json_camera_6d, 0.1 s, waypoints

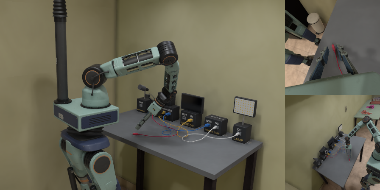R -18 182 1838, -61 73 31, 20 -24 95, 32. Base. Camera 687, 3 -97 -24
{"arm": {"position": [-0.018, 0.182, 1.838], "rotation": [-0.763, -0.647, 0.002, 0.202, -0.235, 0.951], "gripper": 0.032}, "base": [0.000, 0.000, 0.000]}

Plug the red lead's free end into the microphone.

{"arm": {"position": [-0.024, 0.192, 1.844], "rotation": [-0.764, -0.645, 0.014, 0.208, -0.227, 0.951], "gripper": 0.032}, "base": [0.000, 0.000, 0.000]}
